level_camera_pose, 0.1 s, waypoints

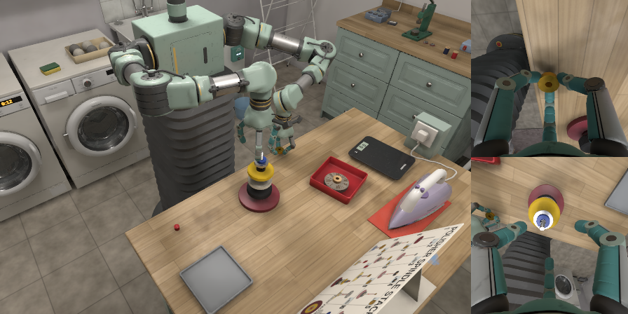R 69 686 796, 0 100 0, -89 0 -46, 87, tips 0 -49 147, 46 27 147, -45 26 147. L 177 908 1024, 0 100 0, 90 0 -44, 27, tips 0 22 145, 21 -12 146, -17 -9 146. Base. Camera 941, 0 68 73, 100 0 0
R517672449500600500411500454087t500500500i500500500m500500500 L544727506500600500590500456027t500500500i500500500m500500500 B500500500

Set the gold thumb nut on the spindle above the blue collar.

R503673442500600500411500454073i490494500m510494500 L542713501500600500595500469012t500481490i473515484m527514483 B500499500
